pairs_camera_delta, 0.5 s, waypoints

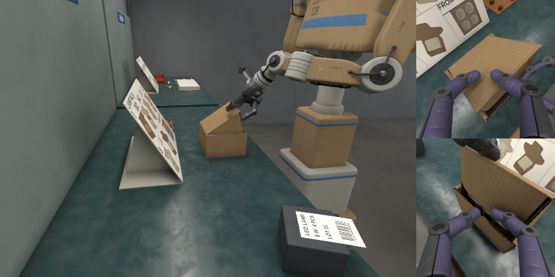R 134 -90 983, -48 75 -45, -83 -23 50, 14, tips 0 -16 146, 0 15 146. L 87 -118 897, -61 51 60, 51 -32 80, 14, tips 0 15 146, 0 -15 147. Base. Camera 422, 2 -92 -39

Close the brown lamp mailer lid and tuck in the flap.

R: position x=+5 y=+8 z=+4 rotation rx=-0.1 ry=+0.0 rz=-0.1 grip=+3 thumb thumb_x=+0 thumb_y=+0 thumb_z=+0 index index_x=+0 index_y=+2 index_z=+1 | L: position x=+6 y=+7 z=+4 grip=+1 thumb thumb_x=+0 thumb_y=+1 thumb_z=+0 index index_x=+0 index_y=+0 index_z=+0 | base forward=+0 left=+0 turn_left=+0.0
